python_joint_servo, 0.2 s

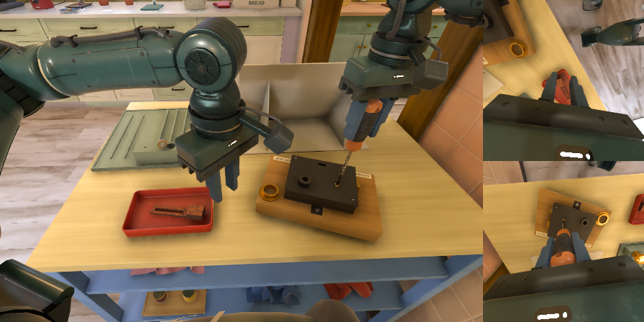R joints 118 17 -108 78 -62 87 25, 500 -57 226, 0 1 -100, -52 85 1, 33. L joints 97 44 -80 127 102 -98 -31, 337 140 172, 1 0 -100, -91 41 -1, 25. Torso joints 365. Base. Head 19 42. Camera 107 28 460, 70 25 -67, 33 -94 0
right.servo_j([2.060, 0.292, -1.879, 1.362, -1.078, 1.520, 0.436])
right.gripper.move(0.033)
left.servo_j([1.686, 0.775, -1.402, 2.209, 1.780, -1.719, -0.535])
left.gripper.move(0.025)
torso.move(0.365)
base.move(0.000, 0.000, 0.000)
head.move(0.340, 0.733)

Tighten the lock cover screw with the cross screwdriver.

right.servo_j([2.084, 0.268, -1.939, 1.352, -1.033, 1.495, 0.888])
right.gripper.move(0.000)
left.servo_j([1.686, 0.773, -1.402, 2.205, 1.780, -1.720, -0.537])
head.move(0.338, 0.732)
